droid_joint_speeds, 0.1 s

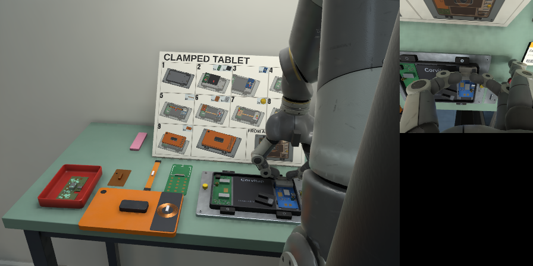R joints 19 15 -11 122 -9 51 71, 441 -210 34, 0 0 -100, -46 -89 0, 14, tips 0 -21 158, 30 100 175, 0 16 160, -30 100 175. Torso joints 667. Base. Camera -76 219 476, 82 -33 -46, -37 -93 2

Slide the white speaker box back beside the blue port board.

[0.01, 0.07, 0.01, 0.01, 0.05, -0.09, 0.01, 1.00, 0.000, 0.000, 0.000, 0.000, 0.000, 0.000, 0.000, 0.000, 0.000, 0.000, 0.000, 0.000, 0.000, 0.000, 0.000, 0.00]
